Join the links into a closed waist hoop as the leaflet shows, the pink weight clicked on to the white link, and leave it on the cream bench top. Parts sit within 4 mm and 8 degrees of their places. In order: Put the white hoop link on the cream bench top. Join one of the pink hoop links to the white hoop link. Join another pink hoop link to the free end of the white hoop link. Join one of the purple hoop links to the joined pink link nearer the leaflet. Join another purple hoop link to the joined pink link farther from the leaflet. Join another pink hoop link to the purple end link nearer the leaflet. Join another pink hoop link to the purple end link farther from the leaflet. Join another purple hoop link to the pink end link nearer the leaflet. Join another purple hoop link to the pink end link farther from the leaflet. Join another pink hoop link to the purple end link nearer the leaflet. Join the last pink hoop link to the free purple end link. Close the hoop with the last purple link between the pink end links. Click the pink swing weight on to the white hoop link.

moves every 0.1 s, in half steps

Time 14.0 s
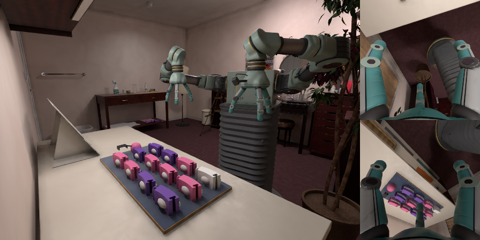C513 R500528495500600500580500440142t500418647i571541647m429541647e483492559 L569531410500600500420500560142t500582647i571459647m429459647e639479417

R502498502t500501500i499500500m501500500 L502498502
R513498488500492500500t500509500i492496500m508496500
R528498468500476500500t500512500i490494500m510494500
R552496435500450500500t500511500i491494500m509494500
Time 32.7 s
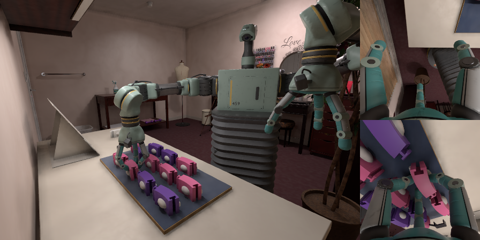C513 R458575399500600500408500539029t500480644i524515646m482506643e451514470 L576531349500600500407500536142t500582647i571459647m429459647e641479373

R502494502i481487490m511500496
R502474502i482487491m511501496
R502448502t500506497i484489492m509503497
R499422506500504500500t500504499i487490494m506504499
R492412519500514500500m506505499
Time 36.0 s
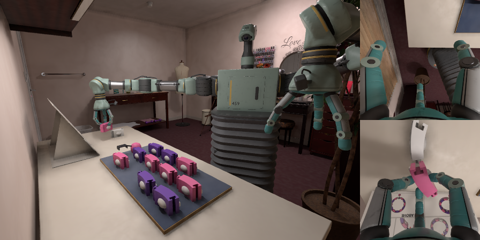C513 R385564515507600497523495403028t500480644i525514646m483508643e451508530 L575531349500600500407500536142t500582647i571459647m429459647e641480373

Rt501501500
R504498500t501501500i484490493
R506502499500506500500t501502499i481488490
R508506499500512500500
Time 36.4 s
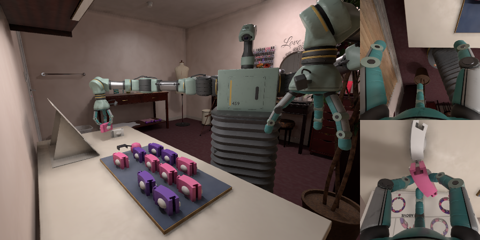C513 R386564515507600497523495403029t500479645i525514646m483508644e451508531 L575531349500600500407500536142t500582647i571459647m429459647e641480373

R506506501
Rt501502499i484490492
R504498501500502500500
R504496500
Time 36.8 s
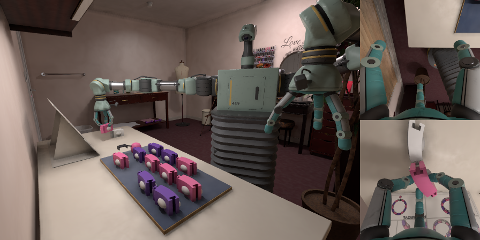C513 R386566515507600497518495402030t500479645i525514646m482508644e451508531 L575531349500600500407500536142t500582647i571459647m429459647e641480373

Rt501502499i482489491
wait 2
R502498502498500502500
R502498502499500504500
R504502501
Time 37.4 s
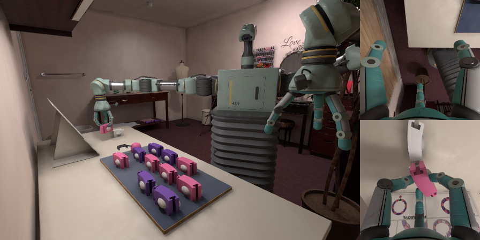C513 R386566515506600496518495402030t500479644i525514646m482508644e452508532 L575531349500600500407500536142t500582647i571459647m429459647e641480373

R504506501
R504510501
R504512501
R504518501
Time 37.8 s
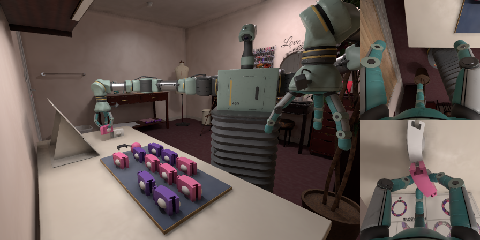C513 R386568515505600496518495402030t500479644i525514646m482508644e452508533 L575531349500600500407500536142t500582647i571459647m429459647e641480373

R504524501
R502530502
R502532500
R502532500
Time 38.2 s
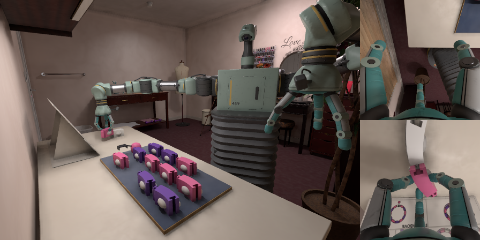C513 R386574515505600496518495402030t500479644i525514646m482508644e452509533 L575531349500600500407500536142t500582647i571459647m429459647e641480373

R504526501
R504518501
R504510501
R502504502
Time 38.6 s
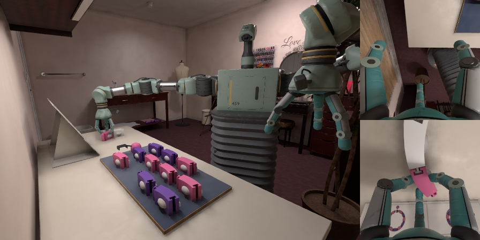C513 R386578515505600496518495402030t500479644i525514646m482508644e452509532 L575531349500600500407500536142t500582647i571459647m429459647e641480373

hold
Rt501502499i483490492
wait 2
Rt501500500i487493495m503505500
Ri489494496m501506501
Ri494497498m501503500
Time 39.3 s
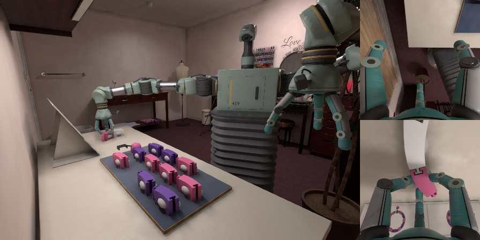C513 R386578515505600496518495402031t500479645i525515646m482509644e452509532 L575531349500600500407500536142t500582647i571459647m429459647e641480373

Ri500499500m501500500
R504494501t500499500i501500500m500500499
R504492501t500497500i502501500m498501500
R504490501t500499500i500500499m499501500
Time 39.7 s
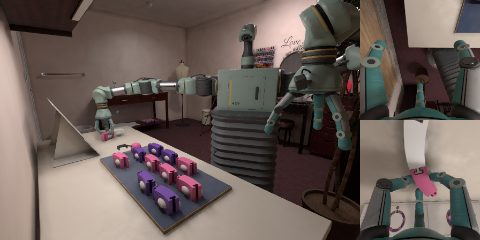C513 R386578515505600496518495402034t500477645i527516647m481509644e452509532 L575531349500600500407500536142t500582647i571459647m429459647e641480373

R502486500t500498500i501501499m498501500
R504474500t500491501i506504500m491506501
R504454500t500485502i510506501m487509502
R512440486500492500500t500486501i508504500m488509502
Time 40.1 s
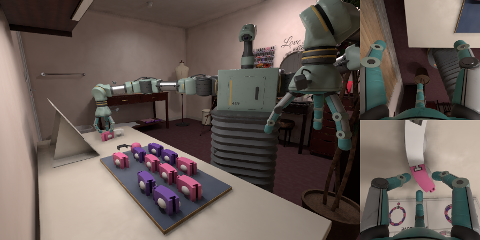C513 R386575515505600496518495402048t500469646i532519646m474513645e452509533 L575531349500600500407500536142t500582647i571459647m429459647e641480373

R525432461500480502500t500491501i503501500m492506501
R545442426500460502500m496503501
R564456395502440502500
R575476374502422502500
